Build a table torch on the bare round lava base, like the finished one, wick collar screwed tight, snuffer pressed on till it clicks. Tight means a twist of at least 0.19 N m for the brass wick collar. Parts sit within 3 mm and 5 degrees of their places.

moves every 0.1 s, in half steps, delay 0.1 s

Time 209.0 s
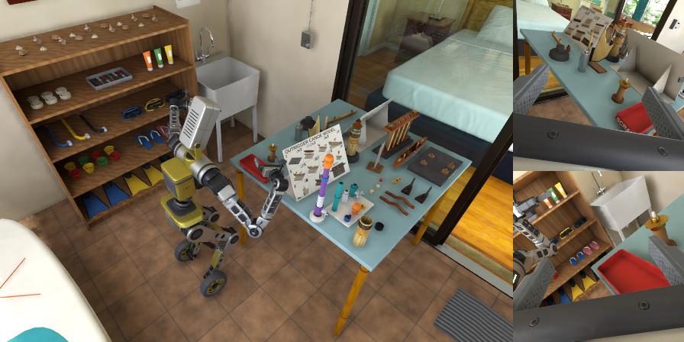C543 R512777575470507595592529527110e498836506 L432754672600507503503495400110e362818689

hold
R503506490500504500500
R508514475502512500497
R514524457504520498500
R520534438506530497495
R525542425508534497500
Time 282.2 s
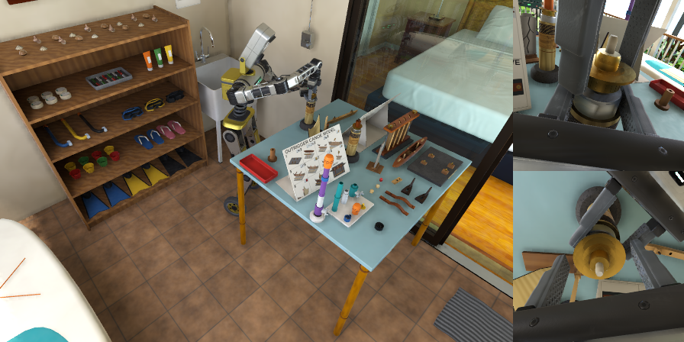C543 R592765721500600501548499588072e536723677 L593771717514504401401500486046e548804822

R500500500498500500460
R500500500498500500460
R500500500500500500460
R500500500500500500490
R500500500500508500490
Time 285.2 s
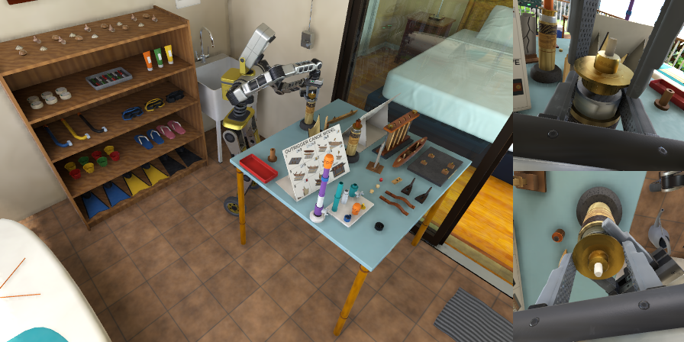C543 R592766721500600500419500559055e530708685 L593771717514504401401500486046e549805822

R500498500500524500500
hold
hold
hold
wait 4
R500498498500500500517
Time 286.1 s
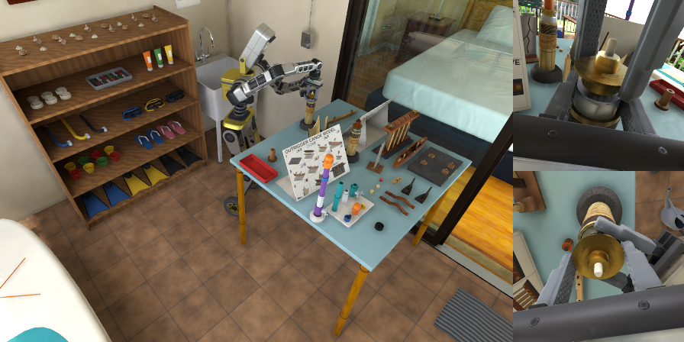C543 R592766721500600500426500567055e530707685 L593771717514504401401500486046e549805822

hold
hold
hold
R500500502500474500500
R500500502500430500500
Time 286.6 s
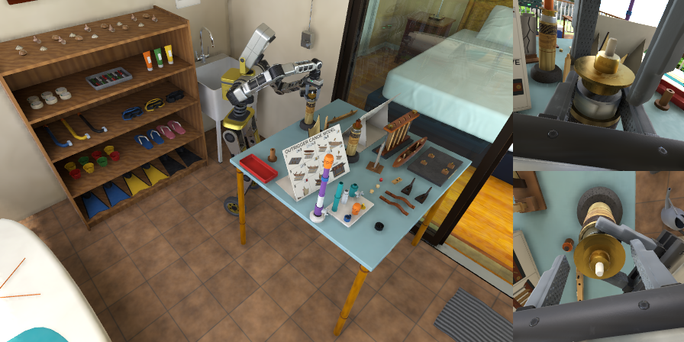C543 R592765721500600500421500561072e530707685 L593771717514504401401500486046e549805822

R500500500500402500500
R500500500500392500500
R500502500500390500500
R500500500500390500500
R500500500498390500500
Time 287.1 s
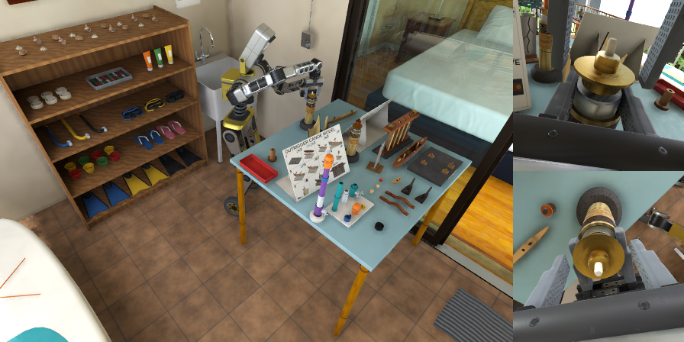C543 R592766721500600500405500468072e532712681 L593771717514504401401500486046e549805822

R500500500498390500500
R500502500500390500500
R500500500500390500500e503508494
R500500500500390500500
R500500500500390500500
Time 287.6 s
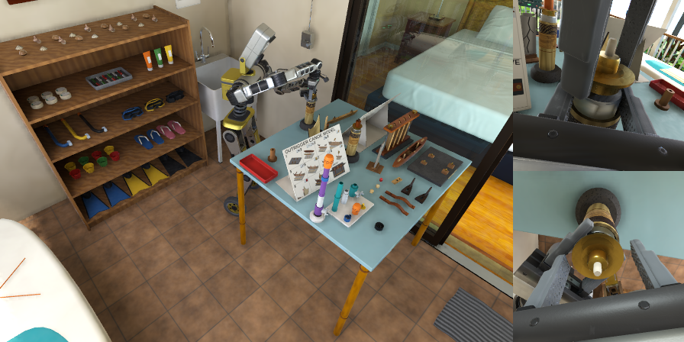C543 R592765721500600500479500402072e533715680 L593771717514504401401500486046e548805822

R500500498500390500500
R500500500500390500500
R500500502500390500500
R500500500500390500500
R500500500500390500500
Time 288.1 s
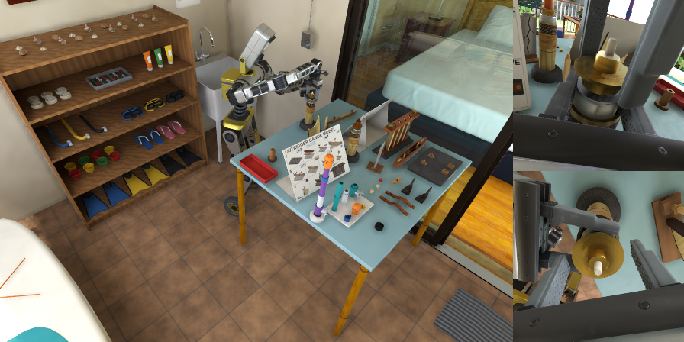C543 R592765721500600500573500431072e535719678 L593771717514504401401500486046e548805822

R500500500500390500500
R500500500500388500500
R500500500500388500500
R500502500498390500500
R500500500498390500500e500502502
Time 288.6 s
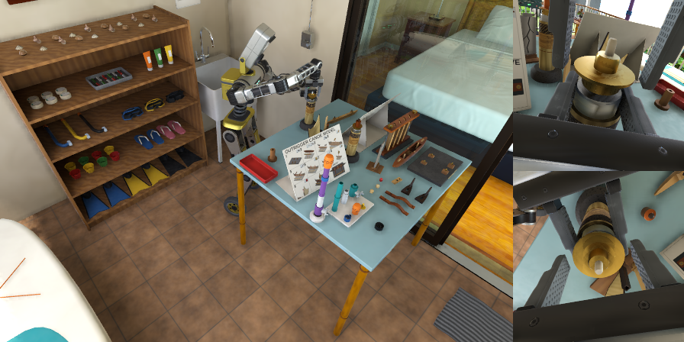C543 R592766721500600500596500528072e536722677 L593771717514504401401500486046e548805822

R500500500500390500500
R500500500500390500500
R500500500500414500500
R500500500500458500500
hold
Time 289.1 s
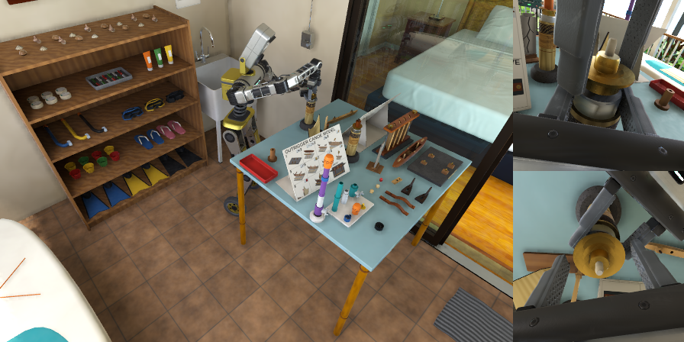C543 R592765721500600500547500589072e536723677 L593771717514504401401500486046e549805822

R500500500
R500500500500502500460
R500500500500500500460
R500500500500500500460
R500500500500500500490
R500500500500526500490
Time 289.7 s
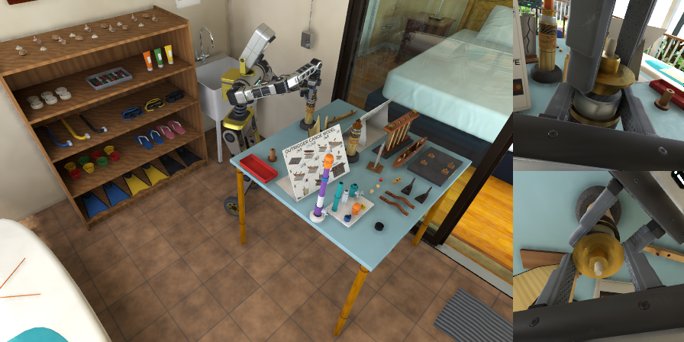C543 R592765721500600500546500589055e536723677 L593771717514504401401500486046e549805822

R500500500500568500490
R500500500500598500500
R500500500500610500500
R500500500500610500500
R500500500500610500500
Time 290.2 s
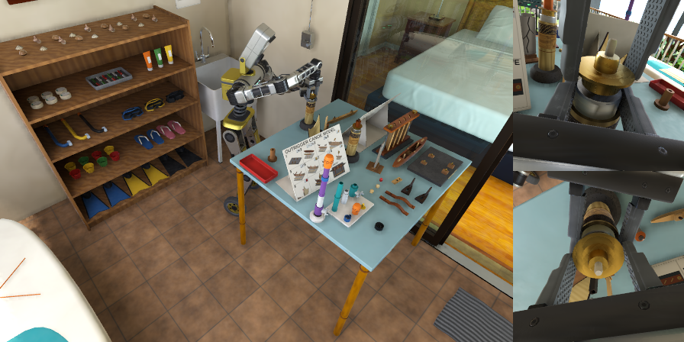C543 R592766721500600500594500533055e536722678 L593771717513504401401500487046e549805822

R500500500500610500500
R500500500500610500500e494486503
R500500500500610500500
R500500500500610498500
R500500500500610498500
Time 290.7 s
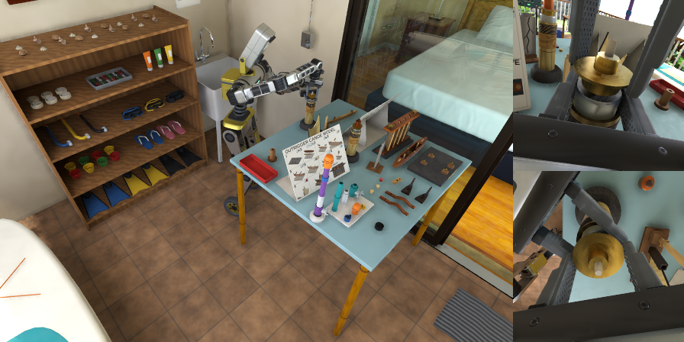C543 R592766721500600500577500437055e535718678 L593771717514504401401500486046e548805822

R500500498500610500500
R500500498500610500500
R500500500500612500500
R500500500500612500500e493482507
R500500500500610500500
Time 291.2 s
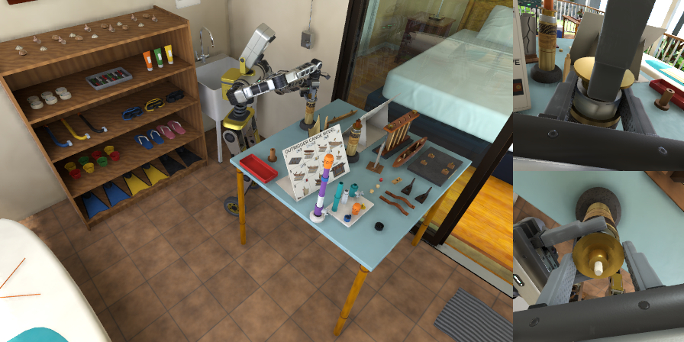C543 R592766721500600500485500401055e533715679 L593771717514504401401500486046e549804822

R500500500500610500500
R500500498500610500500
R500500498500610500500
R500500500500610500500
R500500500500610500500
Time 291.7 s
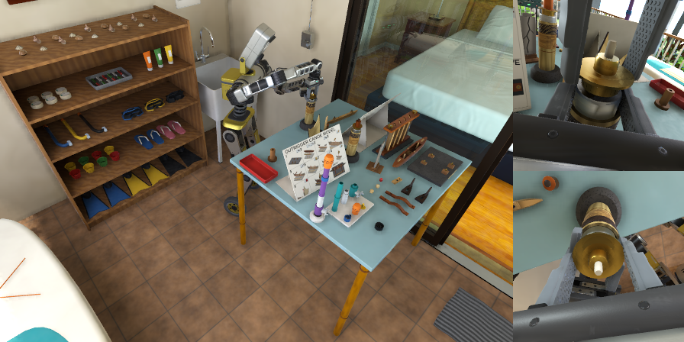C543 R592766721500600501408500462055e532712681 L593771717513504401401500487046e549804822

R500500500500610500500
R500500498500610500500e489480515
R500500498498610500500
R500500498498586500500
R500500500500542500500
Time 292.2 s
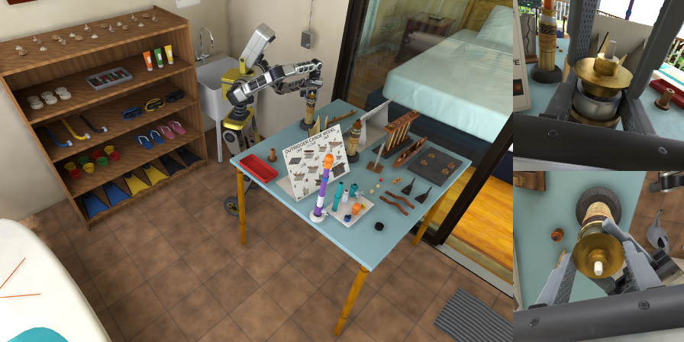C543 R592766721500600500419500558055e530708685 L593771717513504401401500487046e549805822

hold
hold
R500500500500500500517
hold
hold
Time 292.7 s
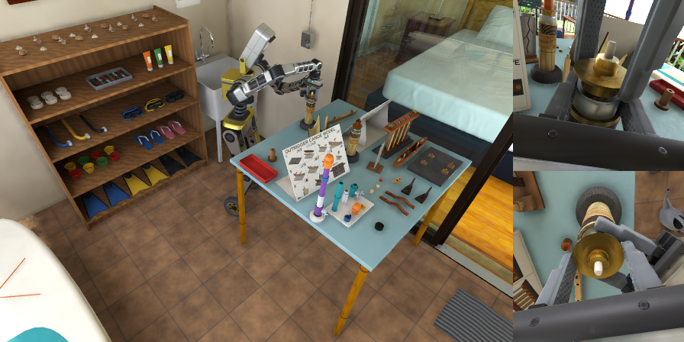C543 R592766721500600501425500566072e530708685 L593771717514504401401500486046e548805822

hold
R500500500500492500500
R500500500498454500500
R500500500498412500500
R500500500500394500500
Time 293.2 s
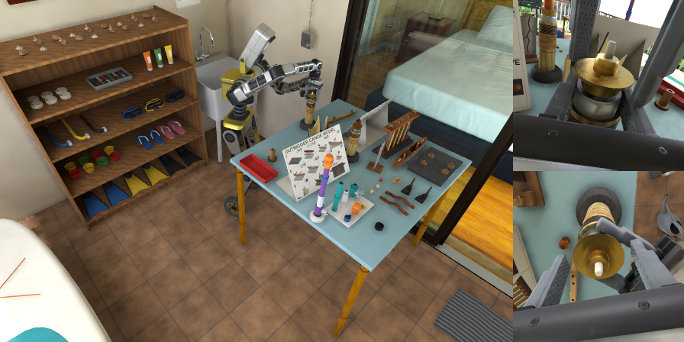C543 R592766721500600500412500547072e530709684 L593771717514504401401500486046e548805822

R500500500500390500500
R500500500500390500500
R500500500500390500500
R500500498500390500500
R500500500500390500500
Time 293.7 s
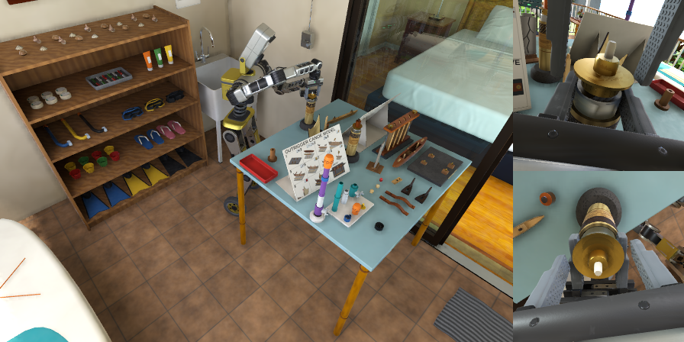C543 R592766721500600500414500449072e532713681 L593771717514504401401500486046e548805822

R500500500500390500500
R500500500500390500500
R500500500500390500500
R500500500500390500500
R500500500500390500500
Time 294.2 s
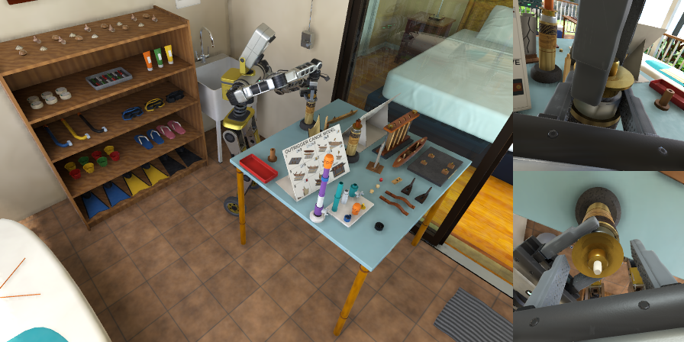C543 R592766721500600500500500400072e534717679 L593771717514504401401500486046e548805822

R500500500500390500500e502506498
R500500500500390500500
R500498500500390500500
R500500500500390500500
R500500500500390500500
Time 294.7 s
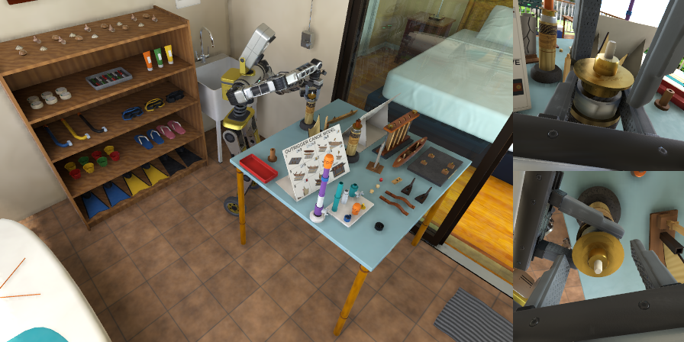C543 R592766721500600500586500449072e535720678 L593771717514504401401500486046e549805822

R500500500500390500500
R500500500500392500500
R500500500500390500500
R500500500500390500500
R500500500500390500500
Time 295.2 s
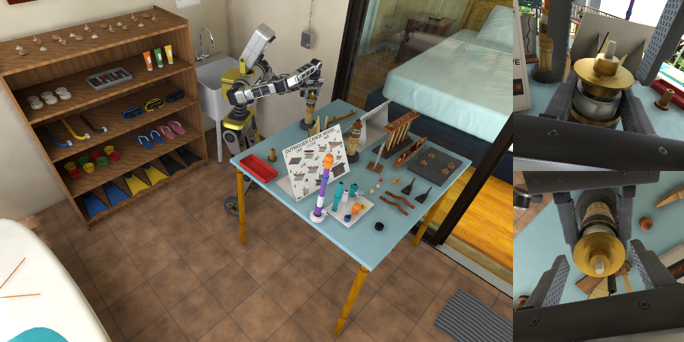C543 R592766721500600500588500547072e536723677 L593771717514504401401500486046e549805822

R500500500500398500500
R500500500500436500500
R500500500500476500500
hold
R500500500500502500460
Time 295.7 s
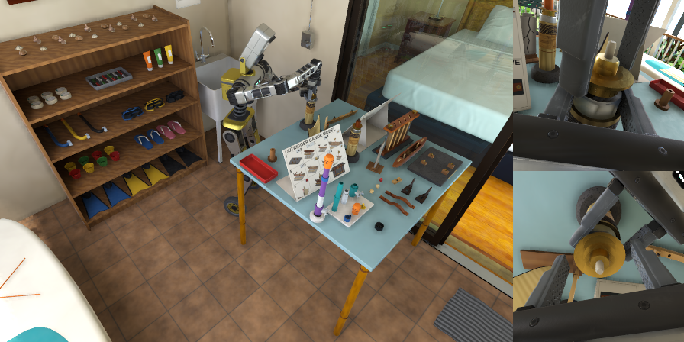C543 R592766721500600500546500589072e536724677 L593771717514504401401500486046e549805822

R500500500500502500460
R500500500500500500460
R500500500498500500490
R500500500498508500490
R500500500500546500490
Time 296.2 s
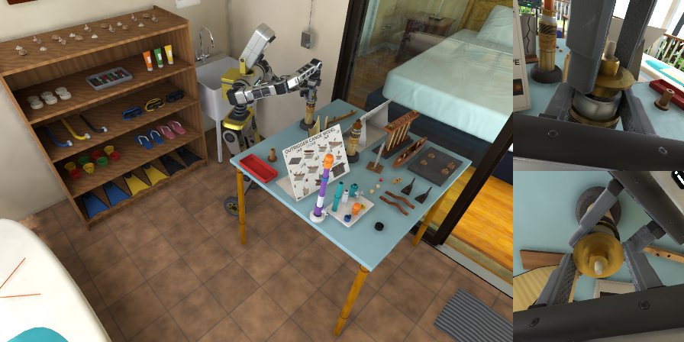C543 R592766721500600500547500588056e536724677 L593771717513504401401500487046e548805822

R500500498500586500500e496486500
R500500498500606500500
R500500500500610500500
R500500500500610500500
R500500500500610500500
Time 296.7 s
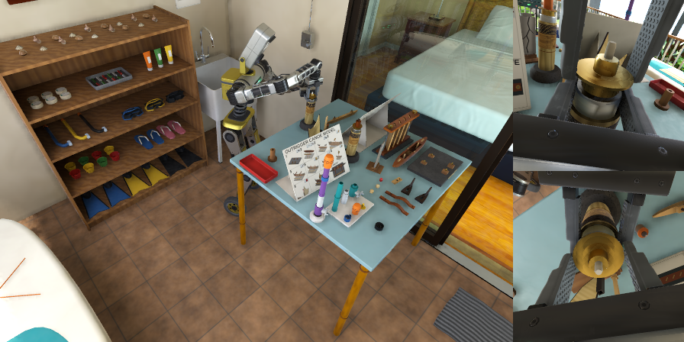C543 R592766721500600500597500524056e536721677 L593771717513504401401500487046e548805822

R500500500500610500500
R500500500500610500500
R500500500500610500500
R500500500500610500500
R500500500500610500500
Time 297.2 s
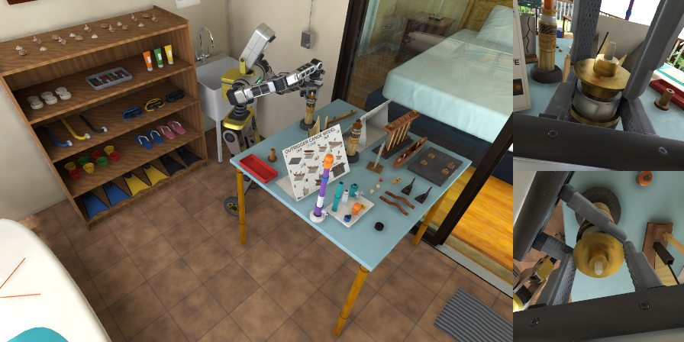C543 R592766721500600500571500429056e535719678 L593771717513504401401500487046e548805822

R500500500500612500500e492482505
R500500500500612500500
R500500500500610500500
R500500500500610500500
R500500500500610500500
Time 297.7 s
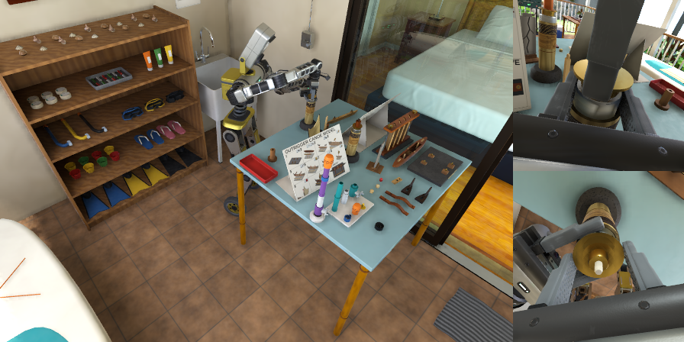C543 R592766721500600500475500403056e533715680 L593771717513504401401500487046e548804822

R500500500500610500500
R500500500500610500500
R500500500500610500500
R500500500500610500500
R500500500500610500500e489480513
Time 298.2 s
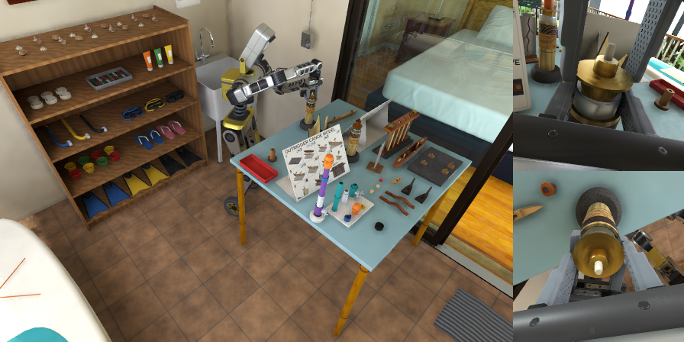C543 R592766721500600500404500472056e532712681 L593771717513504401401500487046e548804822

R500500500500610500500
R500500500500612500500
R500500498500606500500
R500500498500568500500 L502500502500496500490
R500500500500526500500 L500500502500494500490
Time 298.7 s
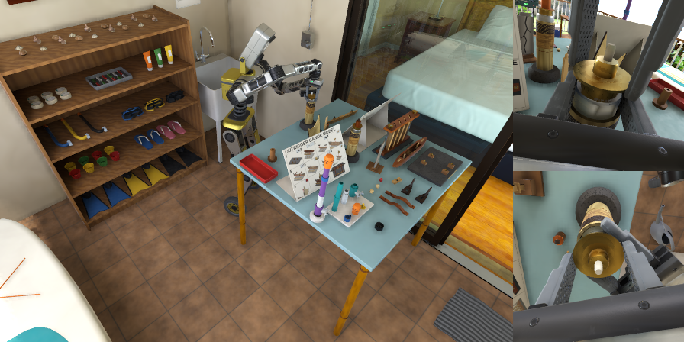C543 R592766721500600501422500562055e530708684 L593771717512504401401500488046e549804822

L500500500500496500490
L500500500500498500490
hold
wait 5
R500500502500502500519 L500500500500500500529
hold
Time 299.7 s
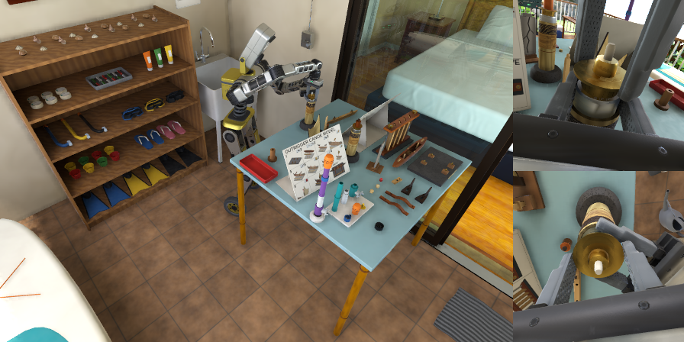C543 R592766721500600501424500565067e530708684 L593770717513503401401500487057e548805822

hold
hold
hold
hold
R500482500
R500462498 L500500502
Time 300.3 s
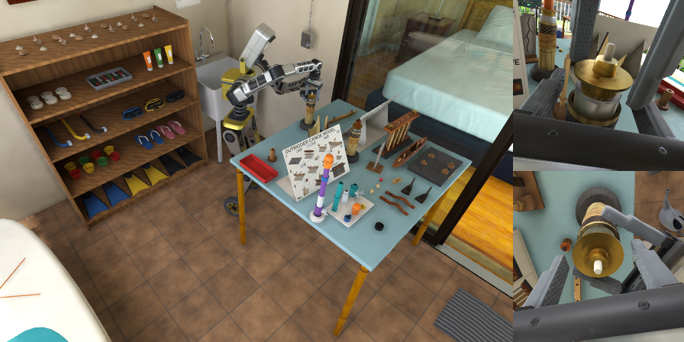C543 R592765721500600500425500566074e530708685 L593771717514504401401500486074e548805822

R503438490500500496500 L497498516
R506424475503500492500 L495494537
R511434447509502485500 L496494563504502500500
R515456420510502481500 L497498579508504501492e475482556
R518470408512500477500 L512520561518506502500
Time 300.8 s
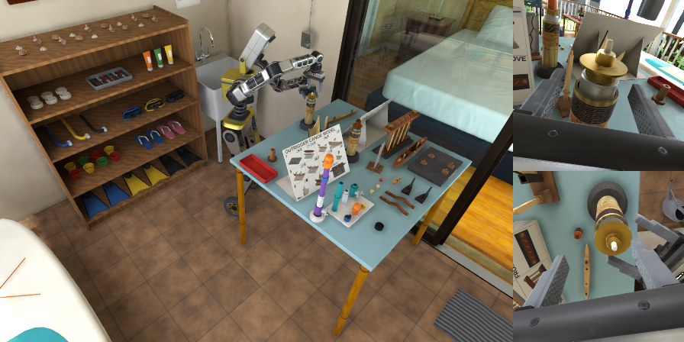C543 R595749710510599505425504567074e524701677 L592770730513506401401500487072e544802831

R518474414512498477500 L527540534528508503488
R516478432508500481500 L535548515532510503500
R512486453507500487500 L539552509532510503500
R506492477 L542552502534508501500
R501498492 L544554494534508501500
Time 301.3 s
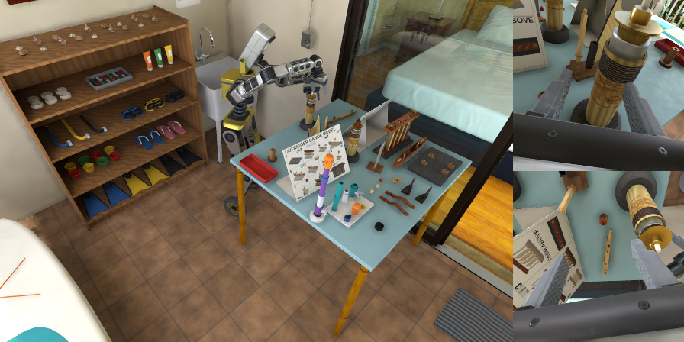C543 R598744694525596513426510567074e517700662 L601782734504535406400500496060e553794833

L547556486534506501500
L552558477534506501497
L555558469536506501500
L555556467536504499500
L555556467534504499500
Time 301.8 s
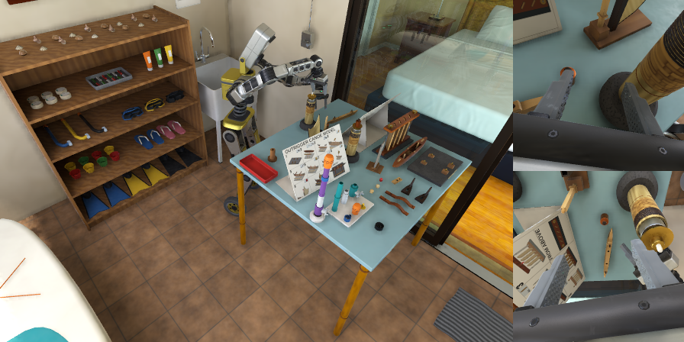C543 R598744694524596513426510567074e517700662 L615798728498563422400500502057e568787818

L553552469532504499500
L542542474526504498500
L529528483518502496500
L513514493
hold
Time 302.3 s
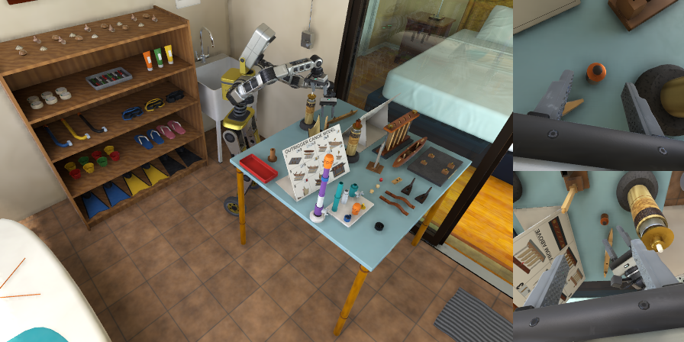C543 R598744694524596513426510567074e517700662 L625807722497577436400500505057e575782804

L500500498500500500500
hold
R500500500 L500500500
L500502500
L499516492
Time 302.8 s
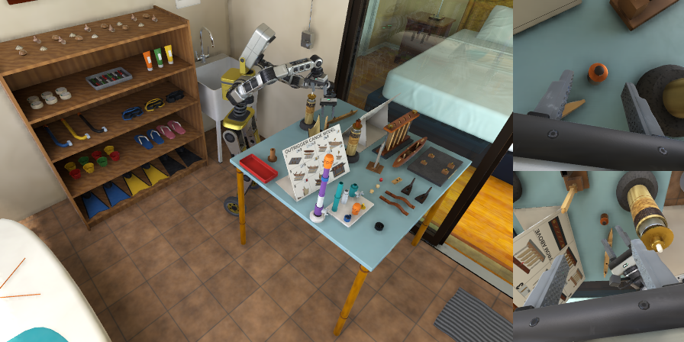C543 R598744694524596513426510567074e517700662 L625808722497577436400500505057e575782804

L498536480
L497554472
L497562468
L497554472
L498538480
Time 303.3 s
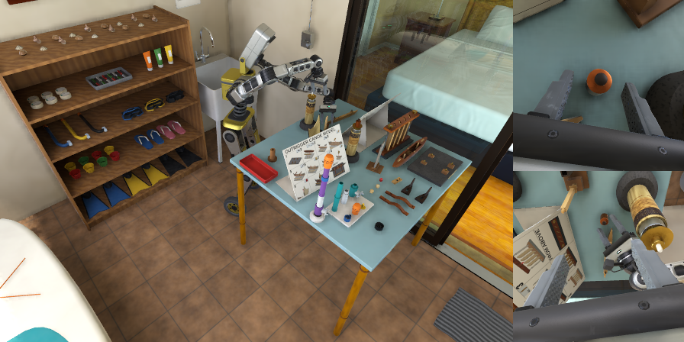C543 R598744694524596513426510567074e517700662 L624821715496577437400500505057e573786798

L501520490
hold
hold
L500500502500498500460
L500500502500498500460
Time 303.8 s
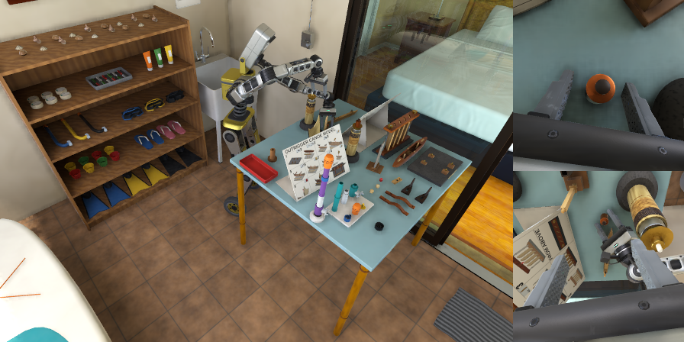C543 R598744694524596513426510567074e517700662 L624823714497577436400500505052e573787797

L500500500500500500460
L500500500500500500472
hold
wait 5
L500478500
L500454500
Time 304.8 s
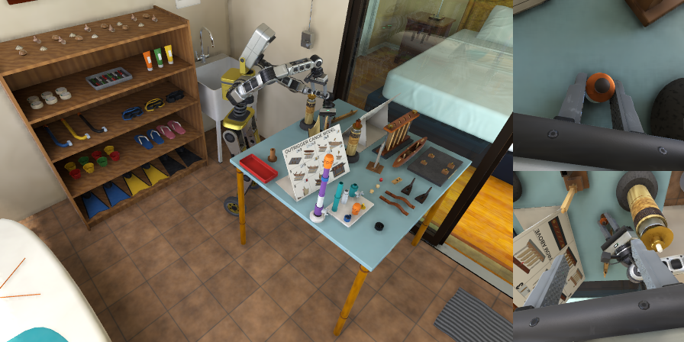C543 R598744694524596513426510567074e517700662 L624823714497577436400500504027e573787798

L494426503500498500500e509482507
L488408505500494500500e509480513
L483398512500488500500
L477396514500486502500
L475396514500484502500
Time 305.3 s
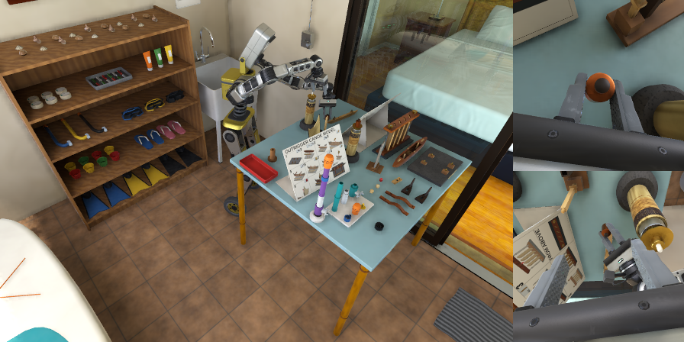C543 R598744694524596513426510567074e517700662 L621800716502577436400500498027e576780803

L473398514500484500500
L473398514500484500500
L473398514500484500500
L473398514500484502500
L469400513500484502500e515458491
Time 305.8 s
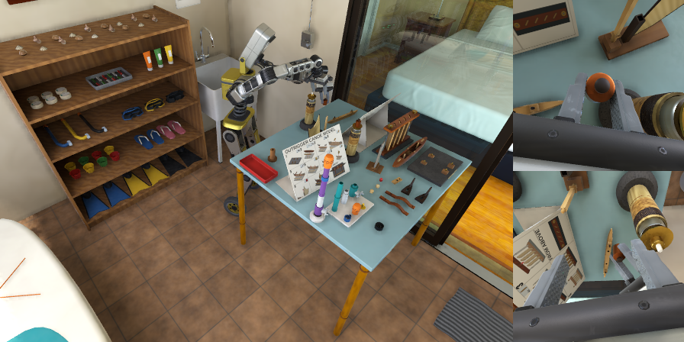C543 R598744694524596513426510567074e517700662 L614772720512577437402500482027e580770806

L455408508500482500500
L438422502500478500500
L425438495500478500500
L425456489500480500500e509456491
L447490491500486502500e504472504
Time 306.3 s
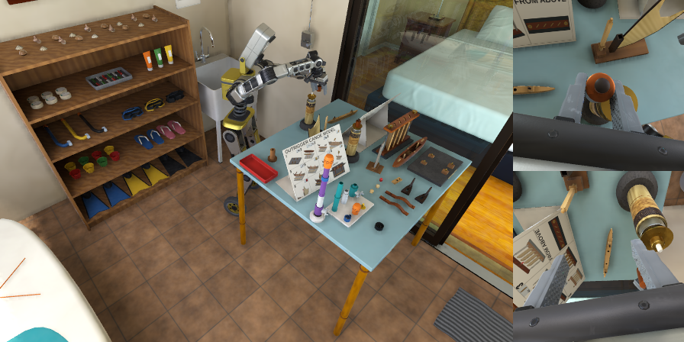C543 R598744694524596513426510567074e517700662 L599751720523577441407500464027e583759803

L472516497500492502500
L488518499
hold
L500502500
hold
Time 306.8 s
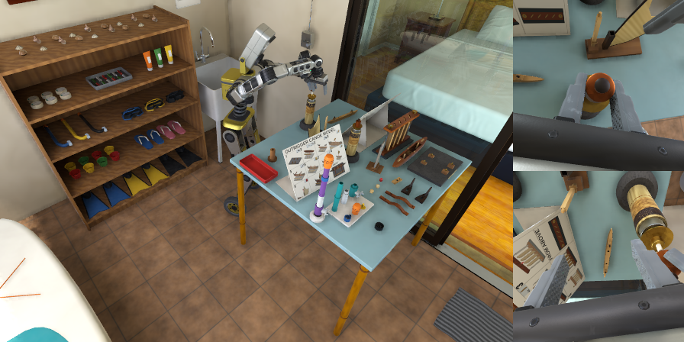C543 R598744694524596513426510567074e517700662 L593752720526577442409500459027e583759804

hold
hold
L502508500
L502518498
L500528498
L500530500
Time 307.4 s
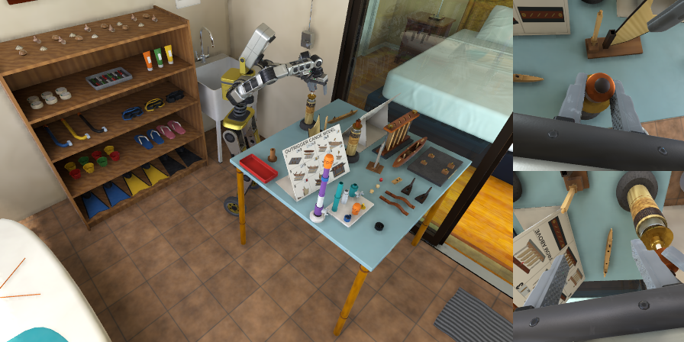C543 R598744694524596513426510567074e517700662 L593755719526577442409500459027e582762805

L500532502
L500530500
L498526500
L500520500
L500522500
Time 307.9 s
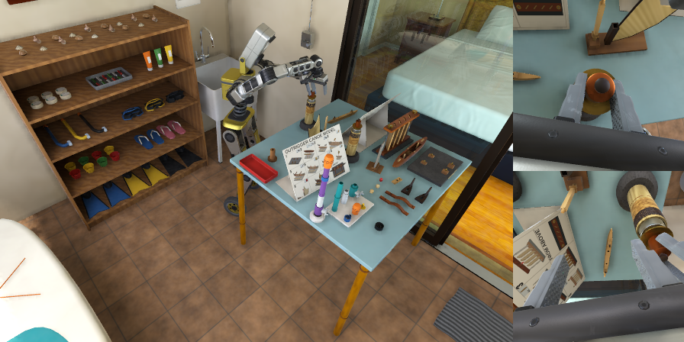C543 R598744694524596513426510567074e517700662 L593762719526577441409500459027e581766808

L502528500
L502528500
L502528500
R504502500500500500500
hold
L502526498
